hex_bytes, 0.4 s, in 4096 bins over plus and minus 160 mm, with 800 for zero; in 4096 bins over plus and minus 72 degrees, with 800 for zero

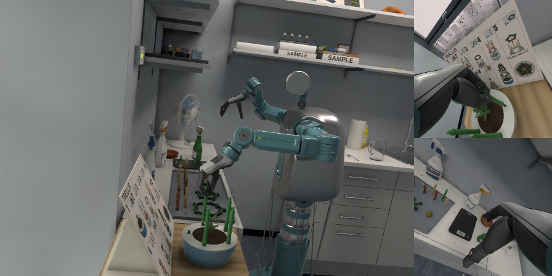R 180 259 1996, 0 100 0, -100 0 9, 96, tips 15 -12 123, 21 106 124, 4 106 125. L 50 413 1100, -3 100 1, 85 1 53, 3, tips 14 -37 125, 22 -56 125, 4 -54 123. Base. Camera 607, 2 20 98, 99 -12 0

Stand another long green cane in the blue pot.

8008008008008008000008008008008008008008008008007EF8098717DE81D7FFFFF800800800800800800800800800800800800
